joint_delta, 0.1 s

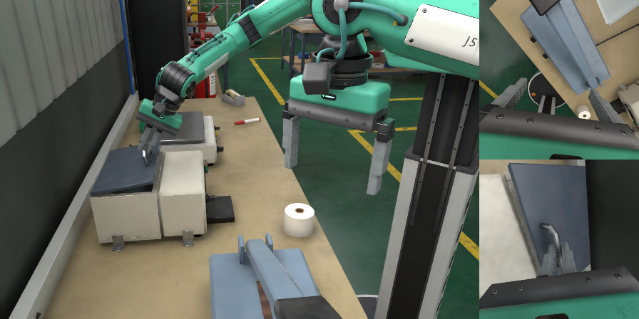R joints -31 62 13 109 34 -64 -25, 427 -626 219, 35 -34 -87, 62 -62 49, 10. L joints 70 12 -70 90 70 -105 72, 577 -21 400, 0 0 -100, 0 -100 0, 110. Torso joints 890. Camera 1009 174 634, -70 -57 -43, -63 78 -1

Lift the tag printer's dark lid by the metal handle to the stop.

R516538520481574480470498 L500499500499500500499500
